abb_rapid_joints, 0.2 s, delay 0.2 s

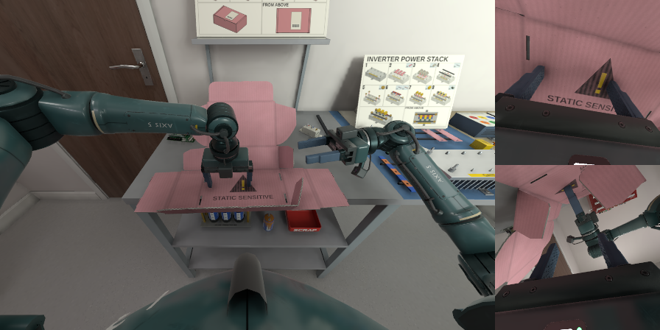R joints 35 45 -20 97 -55 77 -53, 454 -154 923, -2 98 -20, -99 1 15, 66. L joints 102 24 -104 103 -87 78 -100, 443 54 816, 10 0 -99, 3 -100 0, 105. Torso joints 247. Base. Head 0 42. Camera 111 0 1182, 75 0 -67, 0 -100 0
T_ROB_R: MoveAbsJ [35.3,44.9,-20.2,97.1,-54.7,77.2,-52.6], vmax, fine, tool0;
T_ROB_R: g_MoveTo 65.9;
T_ROB_L: MoveAbsJ [101.6,23.6,-103.8,102.6,-87.2,77.9,-100.3], vmax, fine, tool0;
T_ROB_L: g_MoveTo 104.5;
Set_torso [247.3];
Set_base [0.0,0.0,0.0];
Set_head [-0.1,41.9];

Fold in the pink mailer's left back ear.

T_ROB_R: MoveAbsJ [37.9,32.2,-23.7,83.9,-53.7,74.7,-57.7], vmax, fine, tool0;
T_ROB_R: g_MoveTo 108.4;
T_ROB_L: MoveAbsJ [100.6,22.8,-105.2,102.2,-88.6,77.5,-99.8], vmax, fine, tool0;
T_ROB_L: g_MoveTo 105.4;
Set_torso [246.4];
Set_head [0.1,41.8];
